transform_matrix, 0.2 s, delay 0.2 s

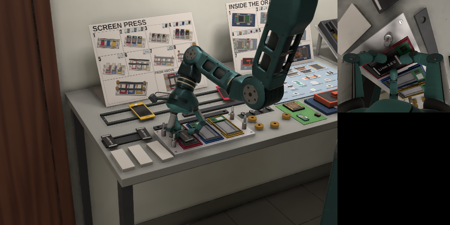R 393 -84 878, 0 0 -100, -20 -98 0, 34, tips 0 -26 136, 20 12 135, -22 13 136. Base. Camera -89 1045 1596, 38 -80 -46, -90 -43 1
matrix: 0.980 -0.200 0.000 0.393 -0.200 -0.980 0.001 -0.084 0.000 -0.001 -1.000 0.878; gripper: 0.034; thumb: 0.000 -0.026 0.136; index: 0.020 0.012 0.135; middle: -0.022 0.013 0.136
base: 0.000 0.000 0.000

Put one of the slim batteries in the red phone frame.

matrix: 0.980 -0.200 0.000 0.393 -0.200 -0.980 0.001 -0.084 -0.001 -0.001 -1.000 0.878; gripper: 0.037; thumb: 0.000 -0.028 0.136; index: 0.022 0.013 0.135; middle: -0.024 0.014 0.136
